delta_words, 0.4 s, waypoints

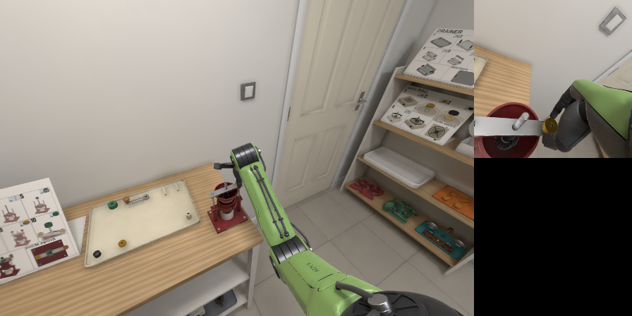R 8 531 550, 0 100 0, 0 0 100, 16, tips 14 25 124, 16 68 126, 7 44 74, -10 41 65. Base. Camera 1581, 0 61 80, 100 0 0

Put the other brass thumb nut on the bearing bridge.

R up 9 near 1 cw 1 open 4t501498500i500503500m500500501r500500500 B500500499
